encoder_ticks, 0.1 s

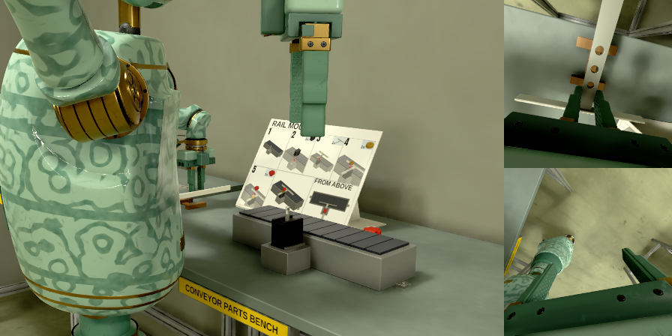R joints 22 130 -11 102 164 -109 37, 322 -497 390, 0 0 -100, 0 -100 0, 110. L joints 116 130 -114 94 -133 98 -110, 125 672 61, 1 0 -100, 75 67 1, 21. Torso joints 356. Base. Camera 260 -1065 442, 2 98 -18, 100 -2 2
2296,3525,1921,3206,3913,809,2469,110,3367,3523,747,3123,536,3167,797,21,356,0,0,2048

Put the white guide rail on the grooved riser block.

2293,3524,1922,3206,3911,809,2469,110,3319,3507,842,3193,529,3258,858,0,356,0,0,2048
